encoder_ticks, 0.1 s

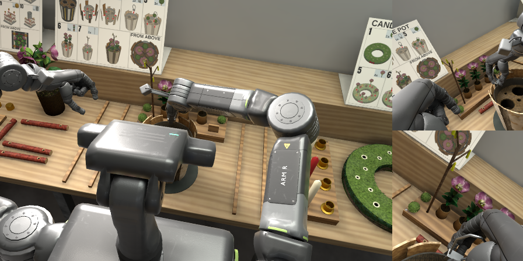R joints 113 5 -116 82 80 -52 82, 548 80 1044, -3 14 -99, 99 10 -1, 8, tips 15 36 125, 23 58 126, 6 59 125, -10 43 56, -22 42 51. L joints 87 82 -60 115 104 -63 24, 420 286 1179, 4 -39 -92, -94 29 -17, 26, tips 15 -18 124, 15 -75 125, 7 -44 74, -10 -40 66, -22 -39 59. Torso joints 326. Base. Camera -194 -88 1796, 68 8 -73, 17 -98 6
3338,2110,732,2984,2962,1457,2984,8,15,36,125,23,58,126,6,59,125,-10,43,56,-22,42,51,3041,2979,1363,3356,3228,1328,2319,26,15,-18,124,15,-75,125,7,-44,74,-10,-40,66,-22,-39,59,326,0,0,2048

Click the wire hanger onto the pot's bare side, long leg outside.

3331,2110,728,2989,2950,1461,2996,0,17,51,120,22,51,123,6,52,122,-10,43,56,-21,42,51,3041,2979,1363,3356,3228,1328,2319,26,15,-18,124,16,-74,125,7,-44,73,-10,-40,66,-22,-39,60,326,0,0,2048
